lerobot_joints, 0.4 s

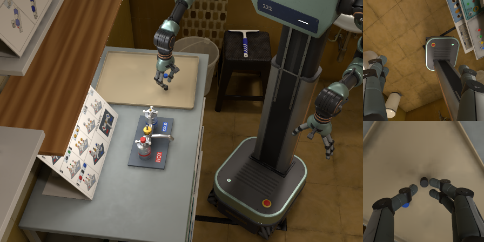R joints -33 47 104 41 -67 20, 260 -436 901, 1 0 -100, 99 -14 1, 20, tips 0 -19 146, 12 18 147, -12 18 147. L joints -32 6 130 7 -98 91, 243 248 971, -1 -2 -100, -7 -100 2, 126, tips 0 75 145, 12 -74 147, -12 -74 147. Torso joints 928. Base. Camera 1305 462 2244, -51 -40 -76, -61 79 -1
{"right_j1.pos": -32.8, "right_j2.pos": 46.8, "right_j3.pos": 104.4, "right_j4.pos": 41.4, "right_j5.pos": -67.2, "right_j6.pos": 19.6, "right_grip.pos": 16, "right_thumb_x.pos": 0.0, "right_thumb_y.pos": -19.2, "right_thumb_z.pos": 145.6, "right_index_x.pos": 11.5, "right_index_y.pos": 18.2, "right_index_z.pos": 146.5, "right_middle_x.pos": -11.5, "right_middle_y.pos": 18.0, "right_middle_z.pos": 146.7, "left_j1.pos": -31.7, "left_j2.pos": 6.4, "left_j3.pos": 129.9, "left_j4.pos": 6.5, "left_j5.pos": -98.4, "left_j6.pos": 90.5, "left_grip.pos": 100, "left_thumb_x.pos": 0.0, "left_thumb_y.pos": 75.1, "left_thumb_z.pos": 145.4, "left_index_x.pos": 11.5, "left_index_y.pos": -74.1, "left_index_z.pos": 146.5, "left_middle_x.pos": -11.5, "left_middle_y.pos": -74.1, "left_middle_z.pos": 146.5, "t1.pos": 928.5, "forward.pos": 0.0, "left.pos": 0.0, "turn_left.pos": 0.0}

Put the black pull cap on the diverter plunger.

{"right_j1.pos": -30.1, "right_j2.pos": 41.8, "right_j3.pos": 99.5, "right_j4.pos": 38.6, "right_j5.pos": -66.8, "right_j6.pos": 15.2, "right_grip.pos": 16, "right_thumb_x.pos": 0.0, "right_thumb_y.pos": -19.3, "right_thumb_z.pos": 145.6, "right_index_x.pos": 11.5, "right_index_y.pos": 18.3, "right_index_z.pos": 146.5, "right_middle_x.pos": -11.5, "right_middle_y.pos": 18.1, "right_middle_z.pos": 146.6, "left_j1.pos": -31.7, "left_j2.pos": 6.4, "left_j3.pos": 129.9, "left_j4.pos": 6.5, "left_j5.pos": -98.3, "left_j6.pos": 90.5, "left_grip.pos": 100, "left_thumb_x.pos": 0.0, "left_thumb_y.pos": 75.1, "left_thumb_z.pos": 145.4, "left_index_x.pos": 11.5, "left_index_y.pos": -74.1, "left_index_z.pos": 146.5, "left_middle_x.pos": -11.5, "left_middle_y.pos": -74.1, "left_middle_z.pos": 146.5, "t1.pos": 928.5, "forward.pos": -0.1, "left.pos": 0.0, "turn_left.pos": 0.0}
